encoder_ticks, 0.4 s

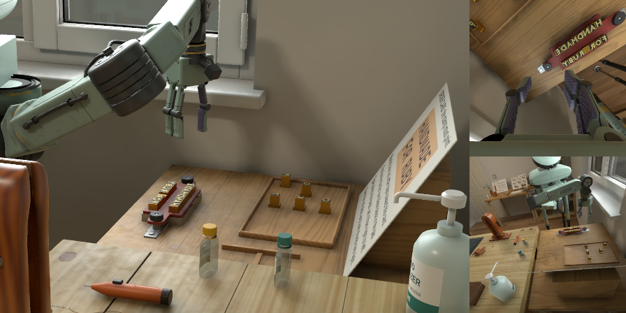R joints 44 115 -64 118 -56 98 130, 557 146 146, 0 0 -100, -74 -67 0, 60. Torso joints 574. Base. Camera 635 -1395 585, 1 95 -31, 100 0 4
2551,3357,1314,3388,1411,3167,3523,60,574,0,0,2048

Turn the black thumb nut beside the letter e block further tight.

2549,3365,1323,3375,1421,3177,3520,60,574,0,0,2048
